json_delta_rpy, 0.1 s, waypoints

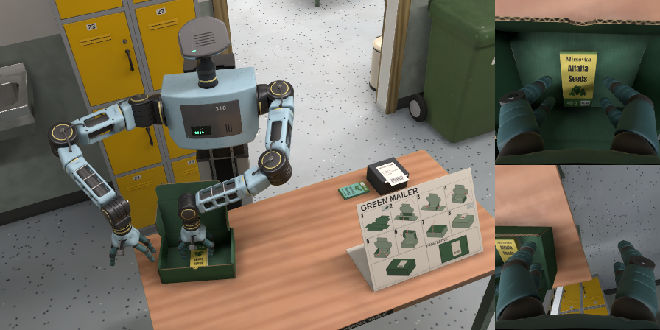R 446 -297 936, 0 0 -100, 1 -100 0, 112, tips 19 -66 131, 19 65 131, -19 66 131, -19 -66 131. L 383 -95 859, 0 -1 -100, 0 -100 1, 70, tips 18 43 131, 19 -43 131, -19 -43 131, -19 43 131. Base. Camera 1525 137 2223, -76 -2 -65, 4 100 -8

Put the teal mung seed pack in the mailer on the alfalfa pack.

{"right": {"position": {"x": -0.5, "y": 0.7, "z": 0.6}, "rotation": {"roll": -0.1, "pitch": 0.0, "yaw": 0.0}, "thumb": {"thumb_x": 0.0, "thumb_y": 0.6, "thumb_z": 0.2}, "index": {"index_x": 0.0, "index_y": -0.2, "index_z": 0.1}, "middle": {"middle_x": 0.0, "middle_y": 0.1, "middle_z": 0.1}, "ring": {"ring_x": 0.0, "ring_y": 0.6, "ring_z": 0.0}}, "left": {"position": {"x": 45.1, "y": 54.3, "z": 56.6}, "rotation": {"roll": 0.0, "pitch": 0.4, "yaw": -0.2}, "thumb": {"thumb_x": 0.0, "thumb_y": 0.1, "thumb_z": 0.0}, "index": {"index_x": 0.0, "index_y": -0.3, "index_z": 0.0}, "middle": {"middle_x": 0.0, "middle_y": -0.3, "middle_z": 0.0}, "ring": {"ring_x": 0.0, "ring_y": 1.3, "ring_z": 0.0}}, "base": {"forward": -0.5, "left": -0.4, "turn_left": 0.0}}
